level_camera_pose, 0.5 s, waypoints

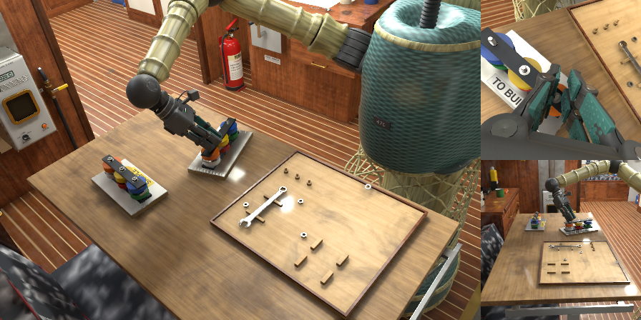R -145 701 927, 64 77 5, 7 1 -100, 14. Camera 1653, -6 64 76, 100 9 0
R464675482564577505507501400014

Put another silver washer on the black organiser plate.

R464675482564577505507501400029
